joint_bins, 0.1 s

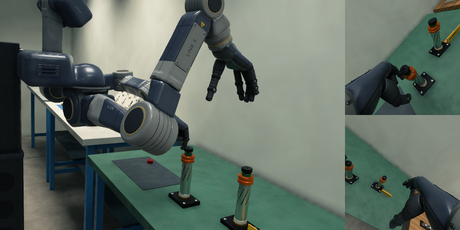R joints 80 95 -28 84 85 -116 3, 374 -458 463, 0 0 -100, 100 0 0, 96, tips 15 -12 123, 21 106 124, 4 106 125, -13 107 122, -28 104 102. L joints 1 97 -91 91 61 -79 77, 466 -109 216, 0 0 -100, -96 28 0, 29, tips 15 -13 124, 16 -71 125, 6 -43 74, -10 -40 66, -21 -39 60. Torso joints 578. Base. Camera -161 -1034 549, 53 83 -19, 85 -53 8

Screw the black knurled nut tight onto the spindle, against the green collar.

128 128 128 128 128 128 128 255 128 128 128 128 128 128 128 128 128 128 128 128 128 128 128 124 127 128 121 127 128 127 88 128 128 128 127 127 128 128 128 128 128 128 128 128 128 128 128 128 128 128
